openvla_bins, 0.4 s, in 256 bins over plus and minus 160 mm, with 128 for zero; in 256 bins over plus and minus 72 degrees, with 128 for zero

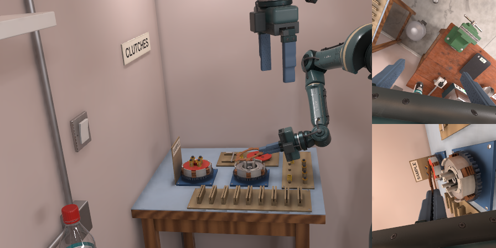R 277 96 1604, -92 26 31, 34 91 25, 2. L 175 -105 861, 9 95 31, 18 29 -94, 110. Base. Camera 724, -9 -95 -31

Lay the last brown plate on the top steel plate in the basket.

129 143 133 128 128 131 0 128 128 128 128 128 128 255 128 128 128
